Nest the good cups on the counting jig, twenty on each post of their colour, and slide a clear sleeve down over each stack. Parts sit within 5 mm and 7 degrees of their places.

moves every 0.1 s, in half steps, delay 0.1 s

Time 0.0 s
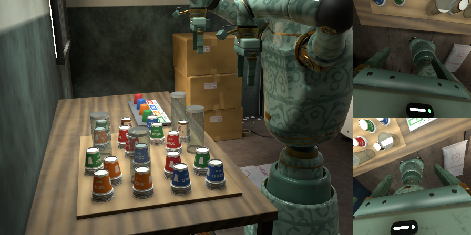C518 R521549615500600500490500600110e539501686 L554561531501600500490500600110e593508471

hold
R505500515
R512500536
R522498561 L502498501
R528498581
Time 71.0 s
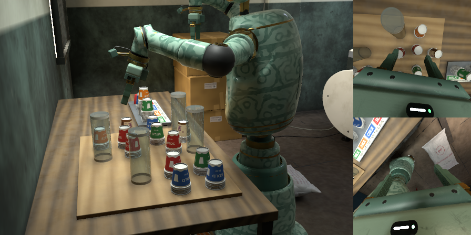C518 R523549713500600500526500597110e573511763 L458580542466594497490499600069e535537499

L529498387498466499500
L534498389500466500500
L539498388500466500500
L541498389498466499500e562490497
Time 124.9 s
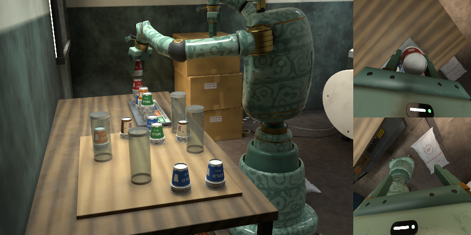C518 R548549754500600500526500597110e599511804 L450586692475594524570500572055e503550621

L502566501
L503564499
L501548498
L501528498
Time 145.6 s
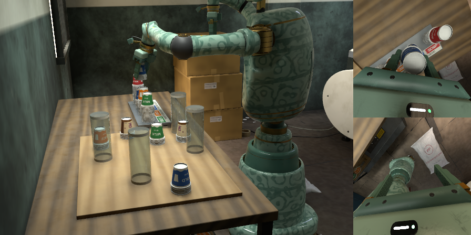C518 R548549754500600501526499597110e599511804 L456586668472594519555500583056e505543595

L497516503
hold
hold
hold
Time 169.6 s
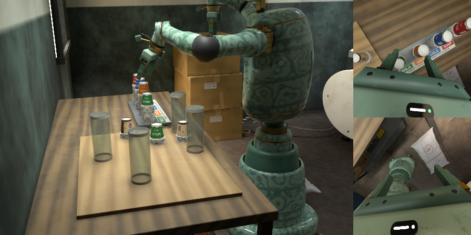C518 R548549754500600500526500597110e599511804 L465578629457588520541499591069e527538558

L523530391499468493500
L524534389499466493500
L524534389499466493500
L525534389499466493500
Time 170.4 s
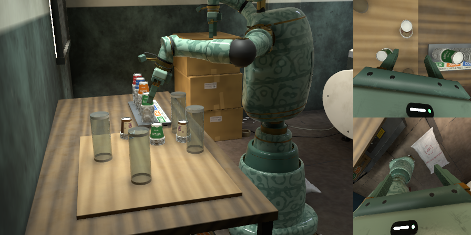C518 R548549754500600500526500597110e599511804 L475593582462593499493499600069e555540542

L524538398498468495500
L520536418498474495500
L515532441497482497500
L508522469
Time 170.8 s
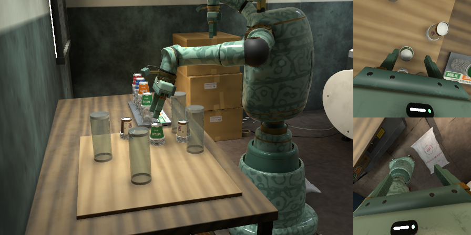C518 R548549754500600500526500597110e599511804 L479600565467594491474500597069e562539540

L502512490500498500500
L500506500
hold
hold
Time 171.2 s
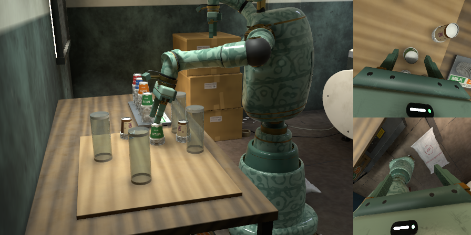C518 R548549754500600501526499597110e599511804 L479602564467594491473500596069e562539539

hold
L503518503
L506542507
L505574504
L502592501
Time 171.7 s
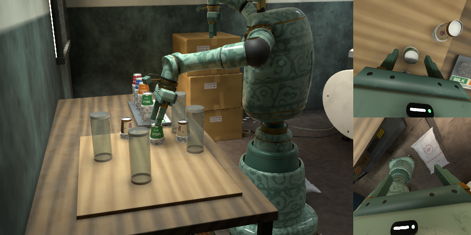C518 R548549754500600501526499597110e599511804 L480609564467594491473500596069e561540540

L502574501
L502540501
L502514501
hold
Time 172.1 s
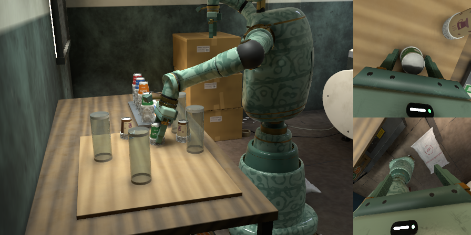C518 R548549754500600501526499597110e599511804 L480622564467594491473500596069e557542541

L500500500
L500500500500500500484
hold
hold
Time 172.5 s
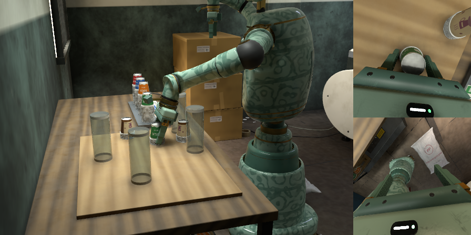C518 R548549754500600501526499597110e599511804 L480622564467594491473500596056e557542541

hold
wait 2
L501476503
L500450506500502500500
L496428520500506500500
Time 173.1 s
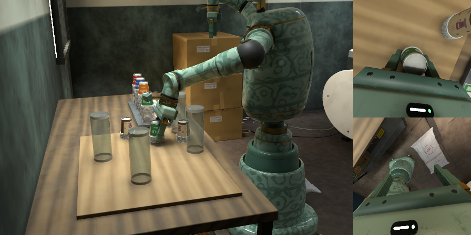C518 R548549754500600501526499597110e599511804 L480617565467594491474500596056e559541540

L492418536500508500500
L487418553500512500500
L485426569501518498500
L482436581501520498500
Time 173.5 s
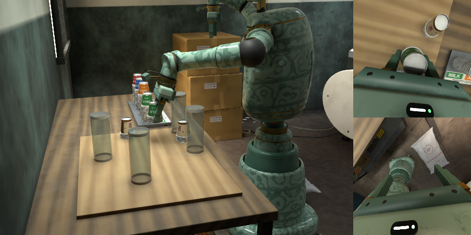C518 R548549754500600501526499597110e599511804 L477600576466594494483500599056e557540541

L480442587500522500500
L479452593500524500500
L478458597500524500500
L479462599500524500500
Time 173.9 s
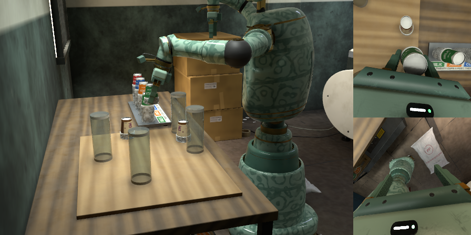C518 R548549754500600501526499597110e599511804 L473590595466594500500501600056e545541546

L480464598500526500500e435496538
L481466596501524498500
L481470589501522498500
L485484574502520501500
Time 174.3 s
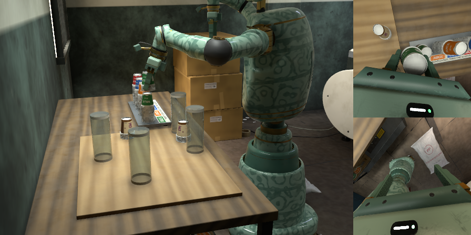C518 R548549754500600501526499597110e599511804 L469583615467594505518501598056e530541556

L489494554502514501500
L495502528500508500500
L498508510
hold
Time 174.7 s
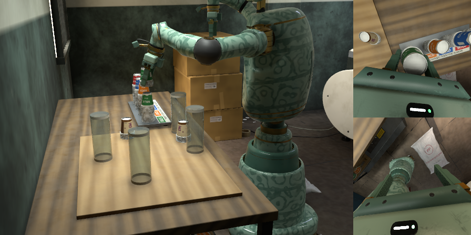C518 R548549754500600501526499597110e599511804 L467583623467594508525501597055e526541560

hold
hold
hold
L504514500
L509532499
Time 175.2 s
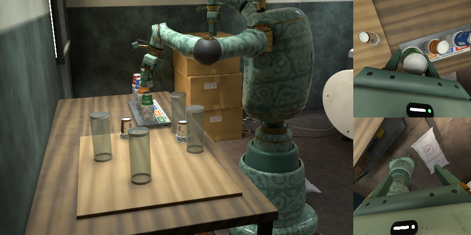C518 R548549754500600500526500597110e599511804 L467583623467594508525500597055e526542560

L507556499
L504572500
L503566499
L501548498
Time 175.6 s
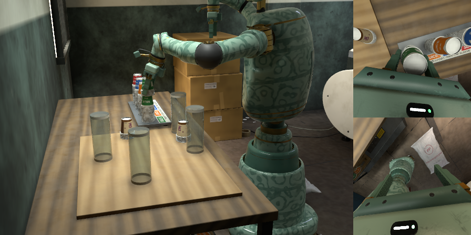C518 R548549754500600500526500597110e599511804 L468596623468594508525500597055e527546559

L501528498
L502514501502500501514
hold
hold
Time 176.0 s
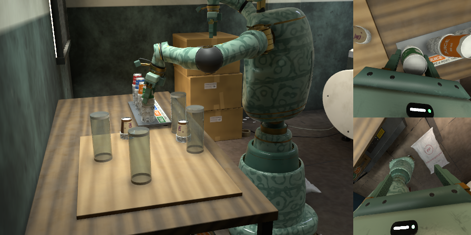C518 R548549754500600500526500597110e599511804 L468602623467594509525500597069e527548559

hold
hold
hold
L501474498
L499444497
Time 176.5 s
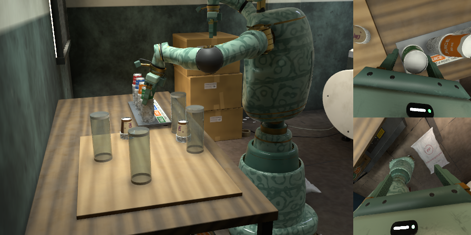C518 R548549754500600501526499597110e599511804 L468600623467594509525500597070e527547559

L497418492499496502500
L494406483499494502500
L490406466499492502500
L484416450499486502510
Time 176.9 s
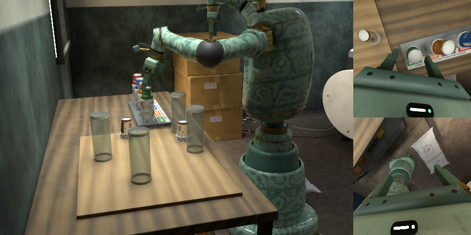C518 R548549754500600500526500597110e599511804 L467581619465594507521500598070e528541557

L478442433499482502500
L473468418498478504500
L468488403498474506500
L465500395498472506500
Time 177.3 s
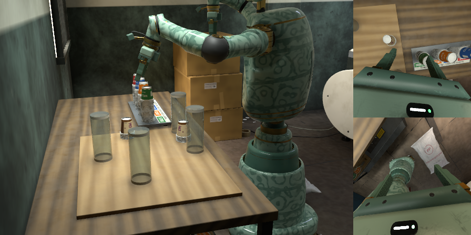C518 R548549754500600500526500597110e599511804 L461573602462593501506501600080e533539554

L465506391498470506500
L465506391497470507500
L466506391497470507500
L466506391497470507500e512496492
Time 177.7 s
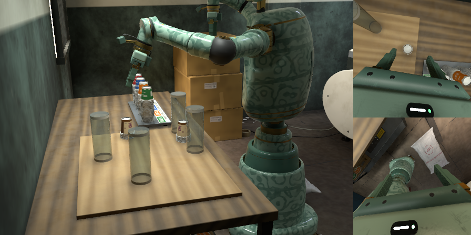C518 R548549754500600500526500597110e599511804 L453574578459591491483502599080e537540550

L466508391499470508500
L466506391499470508500
L466508391498470506500
L466508391497472507500
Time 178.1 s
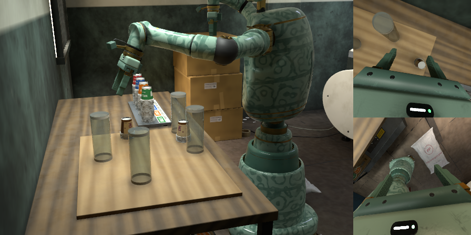C518 R548549754500600500526500597110e599511804 L445576555459589482462501592080e537540550

L468510394497472507500
L469512401497472507500
L475516419496478505500
L483518441496484505500
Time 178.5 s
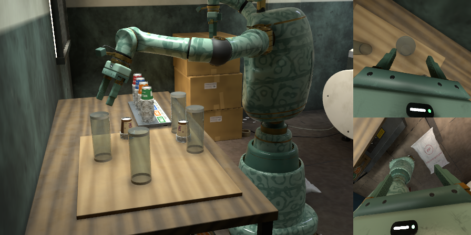C518 R548549754500600501526499597110e599511804 L438579534460587473445500584080e532541554

L491516470
L496512490
hold
hold
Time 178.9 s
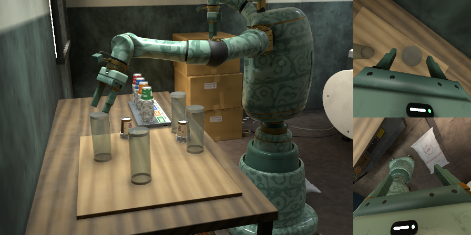C518 R548549754500600501526499597110e599511804 L437581530459587471442500582080e531542555

hold
hold
L497514501
L493528501
L493544501
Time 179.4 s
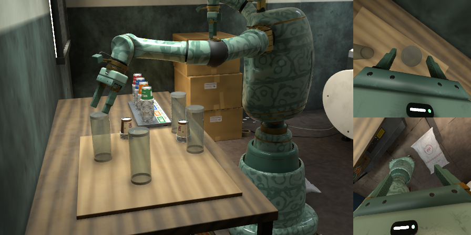C518 R548549754500600501526499597110e599511804 L436583530459586471442500582080e530543556

L498552499500498500485
L503540499
L502522501
L502508501
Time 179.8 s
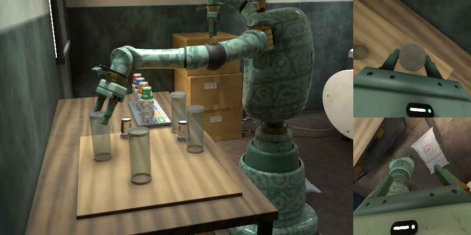C518 R548549754500600501526499597110e599511804 L436593530460586470441500581065e530545556

L500502500
hold
hold
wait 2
L502498501500500500497
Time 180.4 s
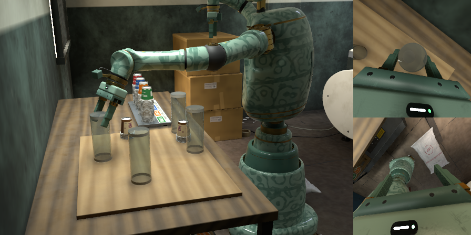C518 R548549754500600501526499597110e599511804 L436593530459586470441500581065e530546557

L502496501500502500496
hold
L500498500
hold
hold
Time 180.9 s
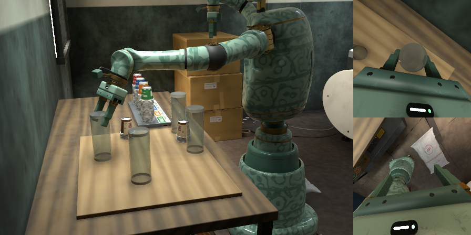C518 R548549754500600501526499597110e599511804 L436593530459586471442500582061e530546556

hold
hold
hold
L501500498
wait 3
L502498501500498500504
hold
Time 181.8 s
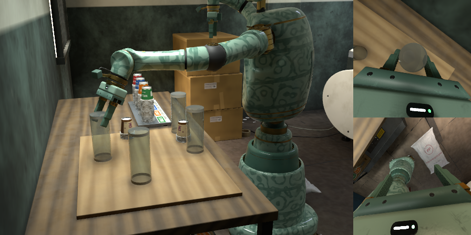C518 R548549754500600501526499597110e599511804 L436593530459586471442500581061e530546556

hold
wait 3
L502500501500500500497
L500500500500500500496
hold
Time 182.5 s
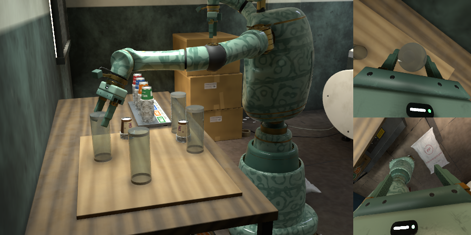C518 R548549754500600501526499597110e599511804 L436593530459586470441500581062e530546557

hold
hold
hold
L501474507502502501500e504484495
L502448520502506501500
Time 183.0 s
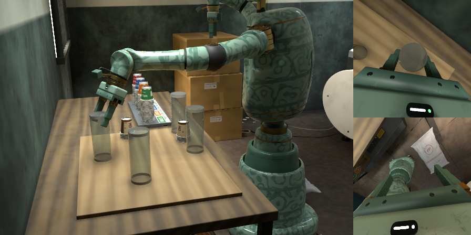C518 R548549754500600501526499597110e599511804 L436592531459587471442500581062e530544556

L505434547500512500500
L505432573500518500500
L505438593500522500500
L506448602500526500500
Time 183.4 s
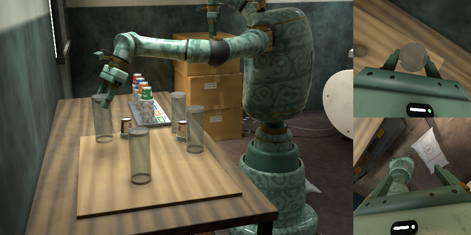C518 R548549754500600501526499597110e599511804 L437578545456586476452500588062e533540554

L506458608501528498500
L506464613501528498500
L507468615503528499500
L509472616502528501500
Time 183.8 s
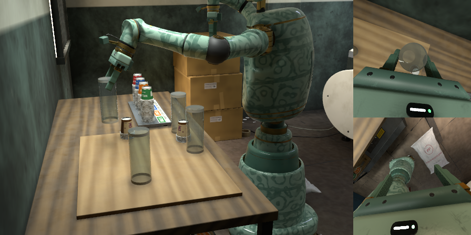C518 R548549754500600501526499597110e599511804 L438570569452586485471500596062e531539555

L509474616500528500500e483488515
L508474618501530498500
L508474618501530498500
L508474618501528498500
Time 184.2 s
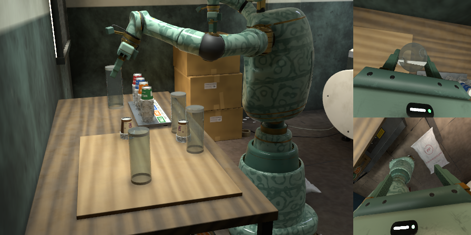C518 R548549754500600501526499597110e599511804 L440564593450586496492500600062e527537559

L509474616502528501500
L510474614502528501500
L512474615500530500500
L512474615500530500500
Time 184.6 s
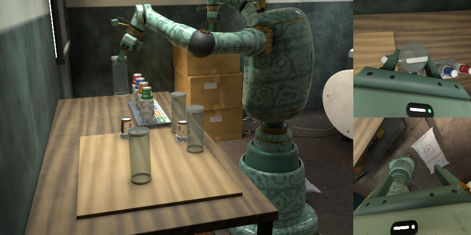C518 R548549754500600501526499597110e599511804 L443559618450586506513500599062e519535567

L510474614500528500500
L510474614503528499500
L512474615503528499500
L512474615500528500500
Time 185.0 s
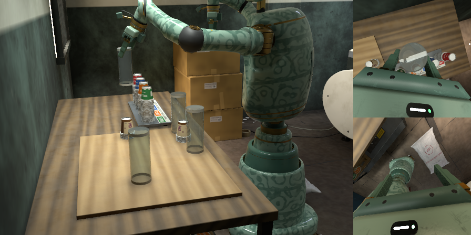C518 R548549754500600501526499597110e599511804 L445554643453587517534500594062e511532580

L512472613499528502500
L512474613502528501500
L514478614502528501500
L512480613502528501500
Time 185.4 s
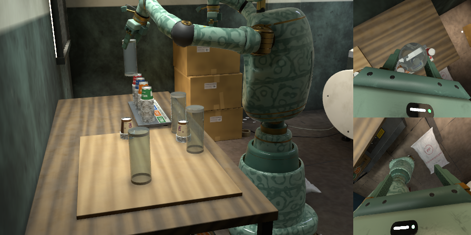C518 R548549754500600501526499597110e599511804 L447548667458587526553500585062e505529596

L511484610500528500500
L512490604500526500500
L511504580501520503500
L507514552501514503500
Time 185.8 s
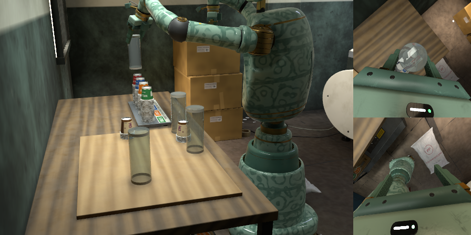C518 R548549754500600501526499597110e599511804 L450547689463587533568500574062e503528613

L503516525
L501512507
hold
L501502498
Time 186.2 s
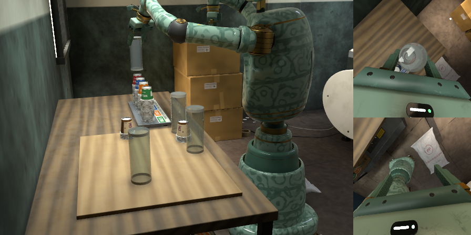C518 R548549754500600501526499597110e599511804 L450549692464587535570500572062e503529615

hold
hold
hold
L500510496503500497500
L497524492507500494500
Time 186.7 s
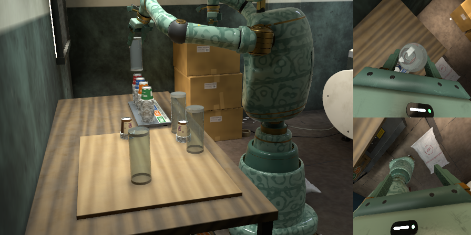C518 R548549754500600500526500597110e599511804 L450550692465587535570499572062e503530615

L491538490510500491500
L490546487510500491500
L491550490507500492500
L495548491507500494500
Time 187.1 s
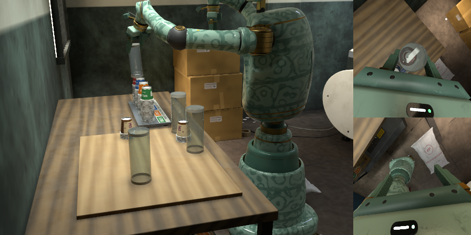C518 R548549754500600500526500597110e599511804 L448560690470586541570490571062e502537611

L498540495e501520487
L501528498
L503520503
L507518505
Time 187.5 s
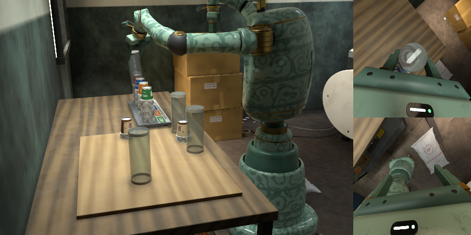C518 R548549754500600500526500597110e599511804 L447567690471586543569488571062e503541610

L508516507497500503500
L509514506494500504500
L508516507493500508500
L510524508489502511500
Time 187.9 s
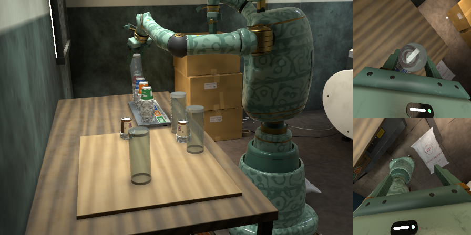C518 R548549754500600500526500597110e599511804 L449571691468586539570493571062e503542610

L510540508492500510500
L509548506493500506500
L506534502
hold
